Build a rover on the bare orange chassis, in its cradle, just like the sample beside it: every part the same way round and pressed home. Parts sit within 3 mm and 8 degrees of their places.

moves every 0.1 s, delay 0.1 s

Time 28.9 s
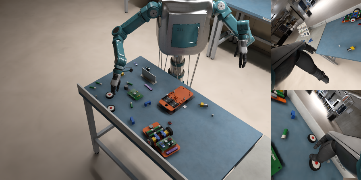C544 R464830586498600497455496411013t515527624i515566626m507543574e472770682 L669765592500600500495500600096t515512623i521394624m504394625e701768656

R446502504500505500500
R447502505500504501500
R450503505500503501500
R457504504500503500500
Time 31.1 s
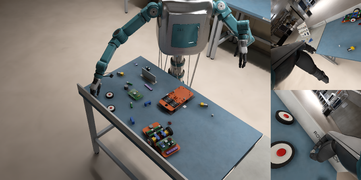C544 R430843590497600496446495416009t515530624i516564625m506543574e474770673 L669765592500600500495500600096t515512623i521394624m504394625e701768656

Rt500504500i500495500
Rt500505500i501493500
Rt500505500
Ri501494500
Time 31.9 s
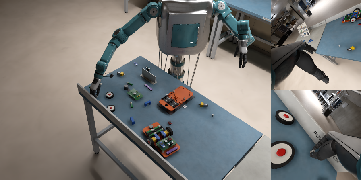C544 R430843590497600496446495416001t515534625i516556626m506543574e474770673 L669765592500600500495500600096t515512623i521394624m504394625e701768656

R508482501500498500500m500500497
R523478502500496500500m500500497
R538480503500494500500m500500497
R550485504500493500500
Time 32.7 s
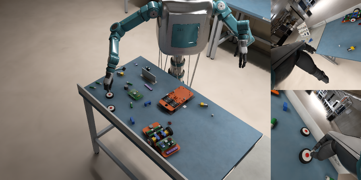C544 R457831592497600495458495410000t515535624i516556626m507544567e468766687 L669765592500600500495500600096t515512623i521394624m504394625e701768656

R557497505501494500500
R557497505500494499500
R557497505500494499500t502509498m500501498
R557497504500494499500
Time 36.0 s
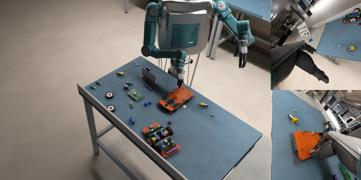C544 R582830602499600496487496401001t515535625i516556626m507545563e527800671 L669766592500600500495500600096t515512623i521394624m504394625e701768656

hold
R500505500
R500509500
R500511500i501492498
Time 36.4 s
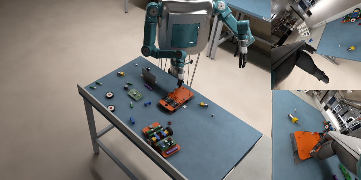C544 R582830602499600496487496401001t515535625i516556626m507545563e527800671 L669765592500600500495500600096t515512623i521394624m504394625e701768656

R500510500t502507498i501494499
Rt500502499i500498499
Rt500499500i500500499
Rt500498500i500501499
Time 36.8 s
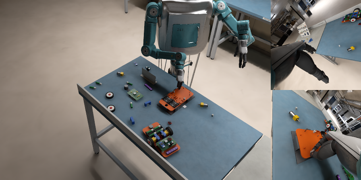C544 R582834602499600496487496401001t515535625i516557626m507545563e527800672 L669765592500600500495500600096t515512623i521394624m504394625e701768656

R500501500t500498500i500502500
Rt500498500i500503500
Rt500495500i499506500m500500502
Rt500496500i499506500
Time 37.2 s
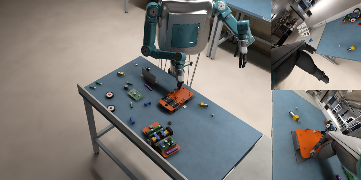C544 R582834602499600496487496401005t515532625i516559626m507545563e527800672 L669766592500600500495500600096t515512623i521394624m504394625e701768656

Rm500499507
Rm500499504
R500499500m500499507
R500493500m499500505
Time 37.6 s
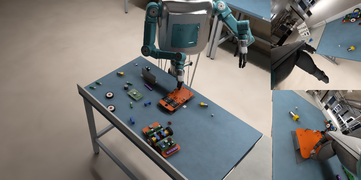C544 R582834602499600496487496401011t515528625i515565626m507544568e527800672 L669766592500600500495500600096t515512623i521394624m504394625e701768656

R500488500t500501500m499500505e498498495
R500487500
R500490500
R500494500m500500501
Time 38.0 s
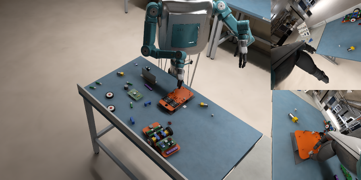C544 R582830602499600496487495401010t515529625i515565626m506543573e527800671 L669765592500600500495500600096t515512623i521394624m504394625e701768656

hold
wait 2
Rt500498500i500502500m500500501
Rt500490502i500512502m500501512
Rt500476502i503526502m499513533
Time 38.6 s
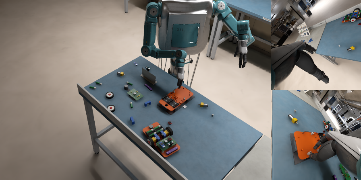C544 R582829602499600496487496401010t515529625i515565626m506543574e527799670 L669766592500600500495500600096t515512623i521394624m504394625e701768656

Rt500465499i507534499m498542547
Rt500468497i506526498m498554539
Ri506517496m502549518
Rm502528503
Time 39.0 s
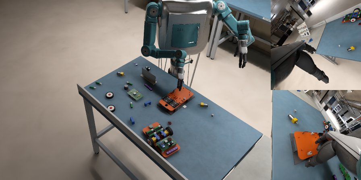C544 R582829602499600496487496401076t515497625i520599626m504577622e527799670 L669766592500600500495500600096t515512623i521394624m504394625e701768656

Rm502513499
hold
hold
hold
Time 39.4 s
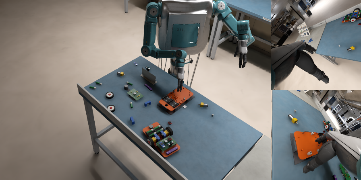C544 R582829602499600496487496401096t515488623i523602626m506606625e527799670 L669766592500600500495500600096t515512623i521394624m504394625e701768656

hold
R498493500500501500500t500509501i501498500m500496500
R494486501500503500500t500514501i501492500m500490500
R482481504500506500500t500515501i500492500m500488500
R469482508500509500500t500513500m500488500
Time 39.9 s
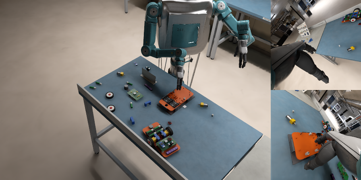C544 R580825603499600496484496401084t515498624i524595627m506600625e527799670 L669766592500600500495500600096t515512623i521394624m504394625e701768656

R457486511500510500500t500513500i500493499m500488500
R450491512500510500500t500514500i500491499m500488500e469499516
R447496513500510500500t500513500i500491499m500488500e465497518
R447500513501510500500t500511500i500489500m500488500e465495522
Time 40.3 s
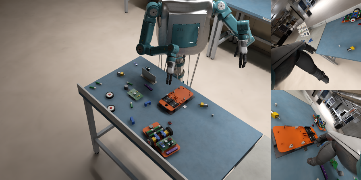C544 R561819607499600495469495405056t515514624i524586625m506585625e518799675 L669766592500600500495500600096t515512623i521394624m504394625e701768656

R447502513501510500500t500509500i500488500m500488500e465492524
R446502513500509501500t500501500i500488500m500490500
R446503513500508501500t500502500i500495500m500495500
R447504512500508500500t500502500i500495500m500497500
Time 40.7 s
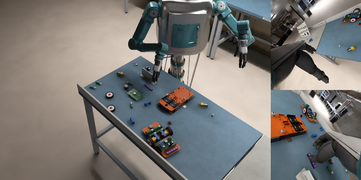C544 R538820613499600496457496410035t515522624i524572625m506571625e502796686 L669766592500600500495500600096t515512623i521394624m504394625e701768656

R447504512500507500500i500499500
R447504513500506500500t500501500i500498500e465473528
R447506513501506500500t500502500i500499500m500498500
R447508512500505501500t500501500m500499500
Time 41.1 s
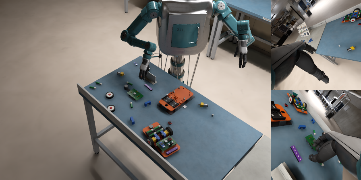C544 R515822619499600496448496415031t515524624i524570625m506569625e487787699 L669766592500600500495500600096t515512623i521394624m504394625e701768656

R449511512500505501500i500499500
R452515512500504500500m500501500
R461519510500503500500
R472520507500502501500e497490512
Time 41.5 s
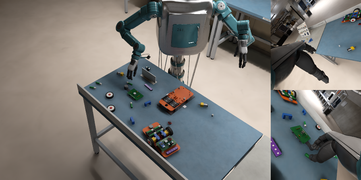C544 R494827624499600497443497418029t515525624i524569625m506569625e477775711 L669766592500600500495500600096t515512623i521394624m504394625e701768656

R485518504e500497505
R494514502500501501500
R498508501500501500500
hold
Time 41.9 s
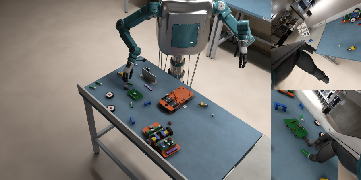C544 R488834625498600497441496419029t515525624i524569625m506569625e477773714 L669766592500600500495500600096t515512623i521394624m504394625e701768656

R500500500
hold
R501501500
R502507499500499500500
R504513498
R505516498500498500500
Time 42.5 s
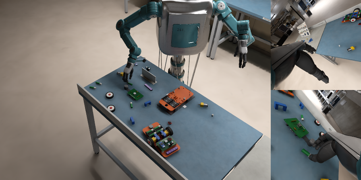C544 R488836625498600497442497419029t515525624i523569625m506569625e478774714 L669765592500600500495500600096t515512623i521394624m504394625e701768656

R504517499500498500500t500502500i500498500m500497500
R502514500t500504499m500498499
R501509499t500502500m500498500
Rt500504499m500499499
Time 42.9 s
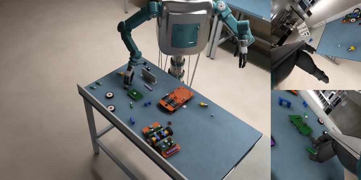C544 R490842625498600497443497418026t515527624i523568625m506567625e480777714 L669766592500600500495500600096t515512623i521394624m504394625e701768656

R500501500t501507498i500497499m500497499
Rt500501500i500499500m500499500
Rt500503500i500498500m500498500
Rt499497501m500500501
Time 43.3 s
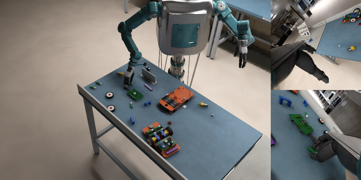C544 R490843625498600497443497418019t515531624i523565625m506565625e481778714 L669766592500600500495500600096t515512623i521394624m504394625e701768656

Rt500502501i500496500m500496501
Rt500502501i500496501
Ri500496500m500495500
Rt500505500i500495500m500494500
Rt500506500i500493500m500494500
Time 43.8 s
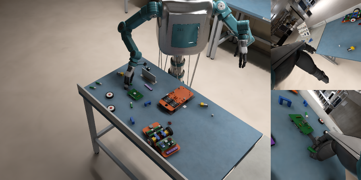C544 R490843625498600497443497418014t515532625i524561626m506561625e481778714 L669766592500600500495500600096t515512623i521394624m504394625e701768656

Rt500504500m500497500
Rt500504499i500499499m500498499
Rt501510497i499497498m500496498
Rt501515495i499495497m500494497
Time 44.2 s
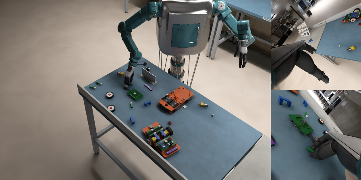C544 R490843625498600497443497418011t515533625i524558626m506558626e481778714 L669766592500600500495500600096t515512623i521394624m504394625e701768656

R500500500t501515495m500494497
R500494500t501516495i499493498m499492497
R502486498t501515495
R511480491500501501500
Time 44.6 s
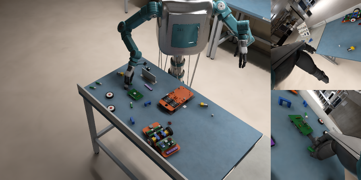C544 R490841625498600497443496418009t516535625i524559626m506558626e480777714 L669766592500600500495500600096t515512623i521394624m504394625e701768656

R521478483500503500500e504512479
R532482475500504500500e512521469
R538486469500504500500e523529461
R541490466500504500500e531531457
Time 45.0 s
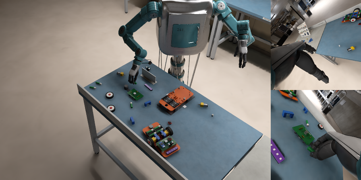C544 R500833616498600497440496420009t516535625i524558626m506558626e482782706 L669765592500600500495500600096t515512623i521394624m504394625e701768656

R542493466500503500500e535527455
R543494466500503500500e537522455
R543494466500504500500e539517455
R543494466500504500500
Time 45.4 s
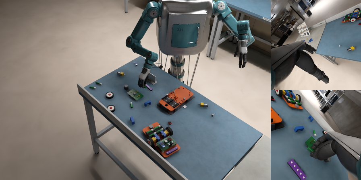C544 R518830602497600497435496424009t516535625i524558626m506558626e497794687 L669766592500600500495500600096t515512623i521394624m504394625e701768656

R543495466500504499500
R543495466500504499500
R542495466499503500500
R541496466499503500500
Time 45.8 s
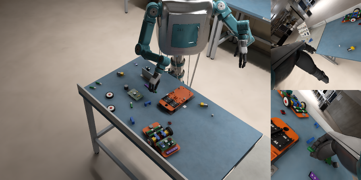C544 R537828587498600498431497428009t516535625i524558626m506558626e515797669 L669765592500600500495500600096t515512623i521394624m504394625e701768656

R540497468500504500500
R535499473500503500500
R528502479499502500500
R516506487
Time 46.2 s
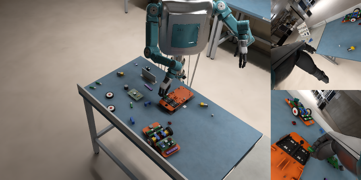C544 R552827574497600498427497431009t516535625i524558626m506558626e532793655 L669766592500600500495500600096t515512623i521394624m504394625e701768656

R507508494
R502506498
hold
R500500500500501500500
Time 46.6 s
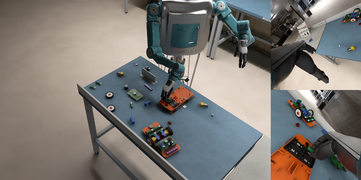C544 R556830571497600497427496432009t516535625i524558626m506558626e536791652 L669765592500600500495500600096t515512623i521394624m504394625e701768656

hold
hold
R500500500503500502500
R501499499506499505500
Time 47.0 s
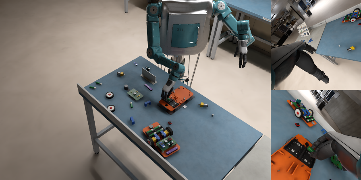C544 R556830571497600498426496432009t516535625i524558626m506558626e537791652 L669766592500600500495500600096t515512623i521394624m504394625e701768656

R501499498507499506500
R500500498507499506500
R500503499505500505500
R501505500
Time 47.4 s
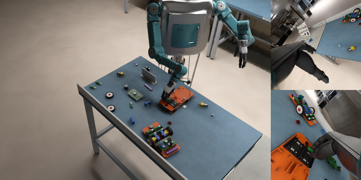C544 R555830571488599508428497431009t516535625i524558626m506558626e540788647 L669766592500600500495500600096t515512623i521394624m504394625e701768656

R502504498501500501500
R502502497500500499500t500515495i498492497
R501502499496500496500
R499504502491500492500e485511513
